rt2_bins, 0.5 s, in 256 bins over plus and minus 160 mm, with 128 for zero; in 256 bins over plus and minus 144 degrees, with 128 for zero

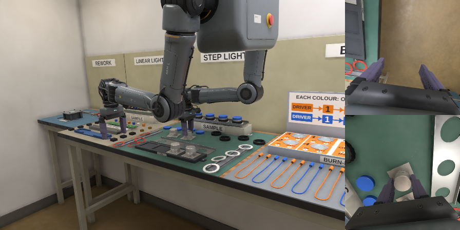R 429 -237 37, 0 0 -100, 0 100 0, 44. L 500 200 132, 0 0 -100, 0 100 0, 94. Base. Camera -465 897 450, 65 -73 -21, -76 -65 -6

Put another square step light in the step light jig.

0 126 172 151 128 128 125 149 128 128 128 128 128 128 0 128 128 128
